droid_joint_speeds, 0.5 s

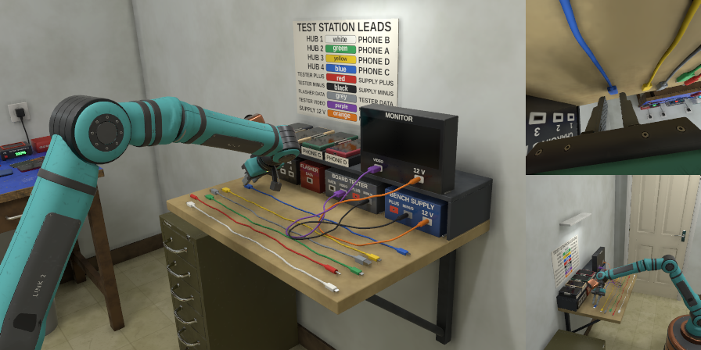R joints -6 29 83 54 69 -101, 922 267 29, 5 76 -64, -100 6 0, 23. Camera 67 -878 535, 59 74 -33, 77 -64 -7

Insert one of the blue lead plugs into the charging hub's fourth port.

[0.00, 0.01, 0.01, 0.01, -0.02, -0.02, 0.79]
